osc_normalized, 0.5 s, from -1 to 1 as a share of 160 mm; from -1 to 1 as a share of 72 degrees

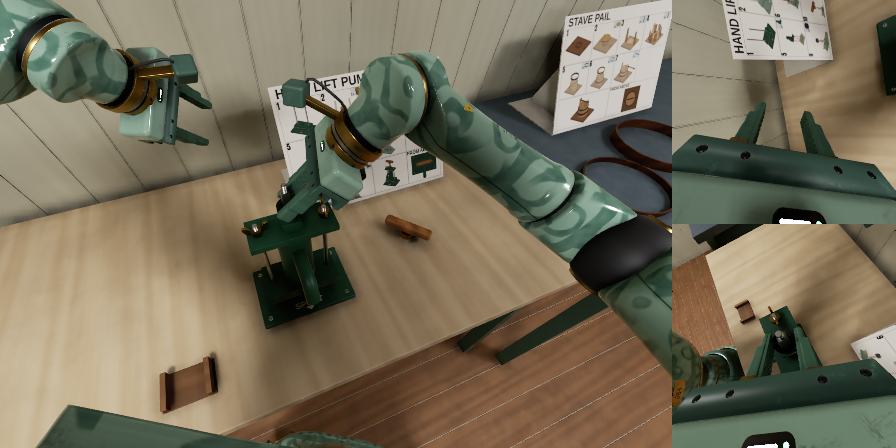R 422 126 264, -18 65 -74, 97 26 0, 29. L 542 300 300, 63 -14 -76, -77 -2 -63, 50. Base. Head 9 52. Camera 150 12 582, 61 10 -79, 16 -99 0

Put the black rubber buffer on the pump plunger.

[-0.002, 0.003, -0.077, 0.003, 0.000, 0.000, 0.53, 0.000, 0.000, 0.000, 0.000, 0.000, 0.000, 0.09, 0.000, 0.000, 0.000, 0.000, 0.000]
